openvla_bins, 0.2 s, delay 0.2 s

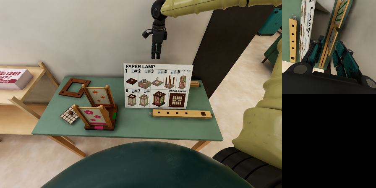R 90 -247 766, 0 63 78, 3 -78 63, 34. Base. Head -15 52. Camera 745, 0 -62 -78

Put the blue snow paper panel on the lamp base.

131 134 140 128 128 128 77 128 128 128 128 128
